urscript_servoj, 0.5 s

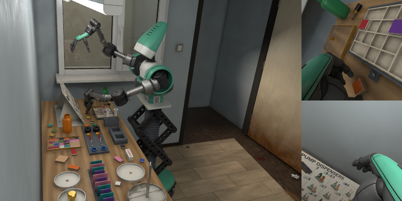R joints 108 44 -56 93 74 -108 42, 501 -202 522, 0 0 -100, 100 -1 0, 96, tips 15 -12 123, 21 106 124, 4 106 125, -13 107 122, -28 104 102. L joints 66 -5 -86 57 90 -48 -67, 446 -223 29, 24 -11 -96, 40 92 0, 25, tips 15 -19 125, 15 -75 125, 6 -43 74, -10 -40 66, -22 -39 60. Torso joints 299. Base. Camera 701 1792 933, -34 -87 -36, -94 33 9
servoj([1.8895, 0.7611, -0.9843, 1.6184, 1.2844, -1.8816, 0.7342]) # right
rq_move(0) # right
set_thumb([0.015, -0.012, 0.123]) # right
set_index([0.021, 0.106, 0.124]) # right
set_middle([0.004, 0.106, 0.125]) # right
set_ring([-0.013, 0.107, 0.122]) # right
set_little([-0.028, 0.104, 0.102]) # right
servoj([1.1594, -0.0934, -1.5048, 0.9930, 1.5627, -0.8318, -1.1759]) # left
rq_move(188) # left
set_thumb([0.015, -0.019, 0.125]) # left
set_index([0.015, -0.075, 0.125]) # left
set_middle([0.006, -0.043, 0.074]) # left
set_ring([-0.010, -0.040, 0.066]) # left
set_little([-0.022, -0.039, 0.060]) # left
set_torso([0.299])
set_base([0.000, 0.000, 0.0000])

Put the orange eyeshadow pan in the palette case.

servoj([1.1439, -0.1148, -1.5042, 0.9497, 1.5663, -0.8346, -1.2188]) # left
rq_move(216) # left
set_thumb([0.015, -0.027, 0.125]) # left
set_index([0.015, -0.067, 0.125]) # left
set_middle([0.006, -0.044, 0.073]) # left
set_ring([-0.010, -0.041, 0.066]) # left
set_little([-0.021, -0.039, 0.060]) # left
